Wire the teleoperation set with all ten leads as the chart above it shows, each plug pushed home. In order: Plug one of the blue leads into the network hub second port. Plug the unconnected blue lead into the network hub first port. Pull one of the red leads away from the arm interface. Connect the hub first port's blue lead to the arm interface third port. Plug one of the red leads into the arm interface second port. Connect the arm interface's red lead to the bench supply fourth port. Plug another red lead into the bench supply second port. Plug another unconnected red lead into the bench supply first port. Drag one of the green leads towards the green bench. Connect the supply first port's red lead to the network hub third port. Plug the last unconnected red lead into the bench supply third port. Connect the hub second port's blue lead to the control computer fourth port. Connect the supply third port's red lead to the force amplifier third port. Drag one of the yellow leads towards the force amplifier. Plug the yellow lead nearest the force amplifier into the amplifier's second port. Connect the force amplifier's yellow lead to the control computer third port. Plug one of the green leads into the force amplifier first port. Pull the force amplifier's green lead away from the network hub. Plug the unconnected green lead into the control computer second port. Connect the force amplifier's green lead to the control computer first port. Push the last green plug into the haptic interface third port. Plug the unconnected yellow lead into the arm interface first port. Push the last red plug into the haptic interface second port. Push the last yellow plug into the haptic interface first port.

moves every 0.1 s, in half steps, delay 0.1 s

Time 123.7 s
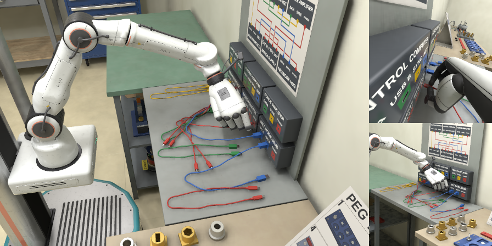C538 R550680474542590506515500401000t524553654i527579656m509564589r485562579l468560572e417592481

R502498499t504523487i505478486
hold
R504498500
R504498500
hold
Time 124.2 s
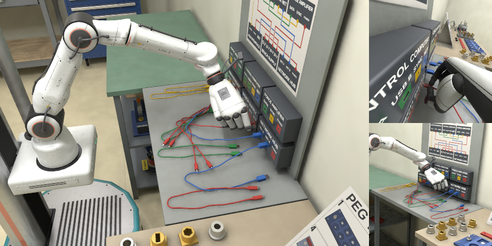C538 R550680474542590506515500401000t524553654i526579656m509564589r485562579l468560572e418592481

R504498500
hold
hold
hold
R504498500501502497500
R505498502501504497500
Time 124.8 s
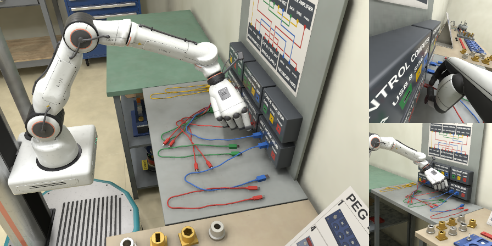C538 R550680474543590506515500401000t524553654i526579656m509564589r485562579l468560572e418592481

R507498501501504497500
R512498502499504498500
R514498503499504498500
R514498503
R514498503
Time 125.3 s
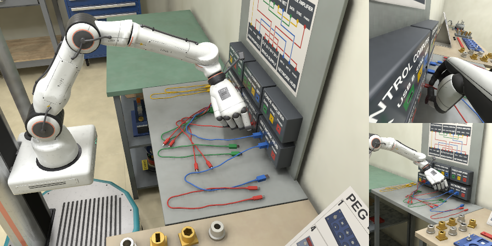C538 R551681474545589505511500401000t522554654i526579657m509564589r485562579l468560572e419593482

R514498503
hold
hold
Rt505520490i504481488
Rt502508496i502491495
R506498499t500499500i500500501
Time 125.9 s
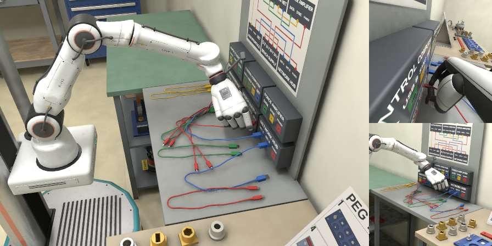C538 R552680474545589505511500401000t522554654i526579657m509564589r485562579l468560572e420593482

Ri500501500
Rt501498500i500502500
Rt501498500i500503499
Rt500495500i499505500m500500501r500500501l500500501
Rt502495501i499506500m500499507r500500504l500499502
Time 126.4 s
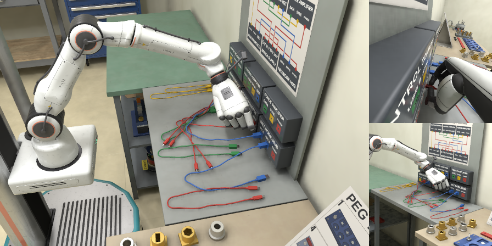C538 R553680474545589505511500401000t522551654i526581656m509564589r485562579l468560572e421594482

Ri499503500m500499508r500497508l501498504
Rt502499501m500500508r501494507l502497508
Rt501501500m499500508r500497508l501498504
R497498499m499501505r500499506l501497505
R496498500m500500503l501498504
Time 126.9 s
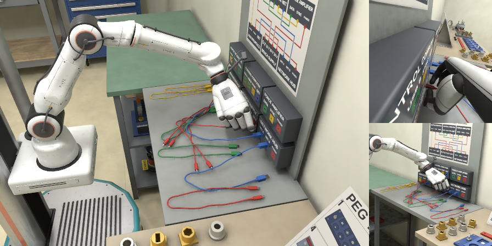C538 R553680474545589505511500401006t524547655i525586656m509563599r486556589l469557579e421594482

R496498500m500500503r500500503
R496498500l501500502
R492496497l500501502
R488490497m500499502
R478484494
